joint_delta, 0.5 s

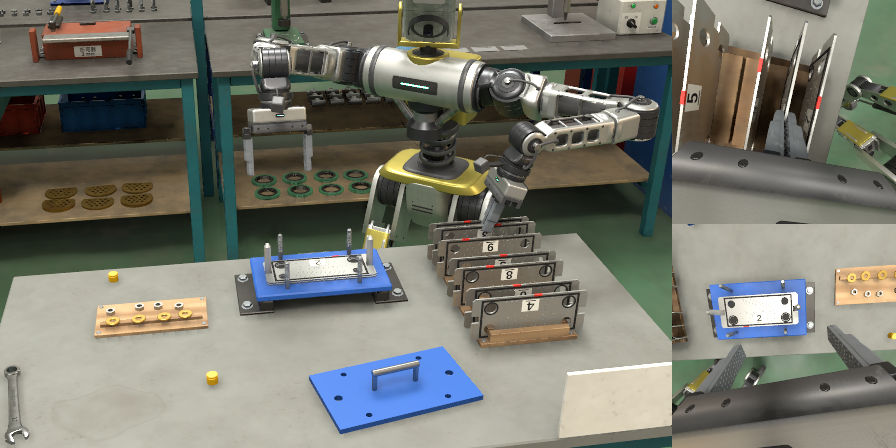R joints 107 13 -91 50 101 -87 -10, 608 -74 265, 22 17 -96, 74 -67 5, 110. L joints 47 89 -48 131 92 -70 -11, 346 290 107, 21 -26 -94, -78 -62 0, 3. Torso joints 405. Base. Camera 2045 847 1002, -78 -43 -45, -48 88 1

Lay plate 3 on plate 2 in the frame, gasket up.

L602441600490569333550497 B500500500
